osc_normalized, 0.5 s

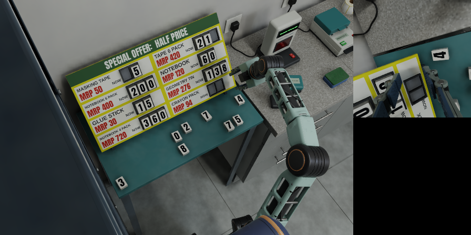R 629 -202 122, 46 8 -89, -88 -13 -46, 50. Base. Camera -84 331 1334, 45 -17 -87, -33 -94 2

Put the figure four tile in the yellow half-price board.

[-0.192, -0.100, -0.357, -0.106, 0.658, -0.031, 0.28, 0.000, 0.000, 0.000]
